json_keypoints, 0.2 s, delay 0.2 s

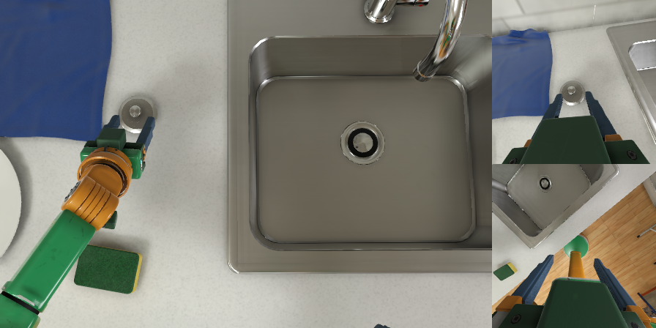R 274 56 1179, 0 0 -100, 0 -100 0, 80. L 248 545 968, 48 43 -77, 67 -75 0, 45. Camera 235 265 1781, 11 12 -99, 70 -71 -1
{"right": {"points": [273.8, 56.0, 1299.4, 273.6, 105.8, 1179.3, 273.6, 5.8, 1179.4]}, "left": {"points": [190.7, 493.4, 1060.0, 269.8, 520.4, 967.9, 226.2, 569.1, 967.9]}}

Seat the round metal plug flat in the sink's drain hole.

{"right": {"points": [273.5, 55.6, 1299.4, 273.4, 105.5, 1179.4, 273.4, 5.5, 1179.4]}, "left": {"points": [192.0, 496.2, 1056.1, 269.8, 524.9, 964.0, 227.8, 571.0, 964.0]}}
